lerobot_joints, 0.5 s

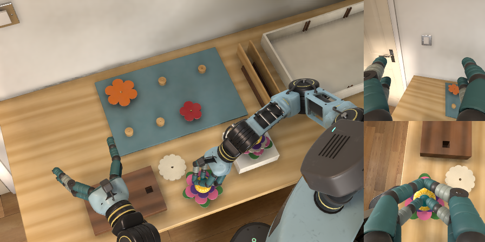R joints 41 34 -60 133 47 -83 109, 364 11 112, 26 45 -85, 87 -49 0, 0, tips 19 -5 130, 19 5 130, -19 10 130, -19 -10 130. L joints 41 78 -12 129 -120 41 -55, 538 246 472, 93 -37 -7, -37 -93 -1, 112, tips 19 66 131, 19 -66 131, -19 -66 131, -19 66 131. Torso joints 680. Base. Camera 150 486 1476, 24 -39 -89, -82 -56 3
{"right_j1.pos": 40.6, "right_j2.pos": 33.9, "right_j3.pos": -60.3, "right_j4.pos": 132.7, "right_j5.pos": 46.7, "right_j6.pos": -83.5, "right_j7.pos": 109.1, "right_grip.pos": 0, "right_thumb_x.pos": 18.6, "right_thumb_y.pos": -4.9, "right_thumb_z.pos": 129.8, "right_index_x.pos": 18.6, "right_index_y.pos": 4.7, "right_index_z.pos": 130.2, "right_middle_x.pos": -18.6, "right_middle_y.pos": 10.2, "right_middle_z.pos": 130.4, "right_ring_x.pos": -18.6, "right_ring_y.pos": -10.1, "right_ring_z.pos": 130.2, "left_j1.pos": 40.6, "left_j2.pos": 77.6, "left_j3.pos": -11.7, "left_j4.pos": 129.1, "left_j5.pos": -120.0, "left_j6.pos": 41.4, "left_j7.pos": -54.6, "left_grip.pos": 100, "left_thumb_x.pos": 18.6, "left_thumb_y.pos": 66.1, "left_thumb_z.pos": 131.0, "left_index_x.pos": 18.6, "left_index_y.pos": -66.2, "left_index_z.pos": 131.0, "left_middle_x.pos": -18.6, "left_middle_y.pos": -66.2, "left_middle_z.pos": 131.0, "left_ring_x.pos": -18.6, "left_ring_y.pos": 66.2, "left_ring_z.pos": 131.0, "t1.pos": 680.0, "forward.pos": 0.0, "left.pos": 0.0, "turn_left.pos": 0.0}

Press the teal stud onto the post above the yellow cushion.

{"right_j1.pos": 39.7, "right_j2.pos": 34.1, "right_j3.pos": -61.1, "right_j4.pos": 132.1, "right_j5.pos": 45.4, "right_j6.pos": -82.3, "right_j7.pos": 108.6, "right_grip.pos": 0, "right_thumb_x.pos": 18.6, "right_thumb_y.pos": 15.0, "right_thumb_z.pos": 117.8, "right_index_x.pos": 18.6, "right_index_y.pos": -25.1, "right_index_z.pos": 108.3, "right_middle_x.pos": -18.6, "right_middle_y.pos": -20.8, "right_middle_z.pos": 110.4, "right_ring_x.pos": -18.6, "right_ring_y.pos": 20.7, "right_ring_z.pos": 110.3, "left_j1.pos": 40.6, "left_j2.pos": 77.6, "left_j3.pos": -11.7, "left_j4.pos": 129.1, "left_j5.pos": -120.0, "left_j6.pos": 41.4, "left_j7.pos": -54.6, "left_grip.pos": 100, "left_thumb_x.pos": 18.6, "left_thumb_y.pos": 66.1, "left_thumb_z.pos": 131.0, "left_index_x.pos": 18.6, "left_index_y.pos": -66.2, "left_index_z.pos": 131.0, "left_middle_x.pos": -18.6, "left_middle_y.pos": -66.2, "left_middle_z.pos": 131.0, "left_ring_x.pos": -18.6, "left_ring_y.pos": 66.2, "left_ring_z.pos": 131.0, "t1.pos": 680.0, "forward.pos": 0.1, "left.pos": -0.1, "turn_left.pos": 0.0}
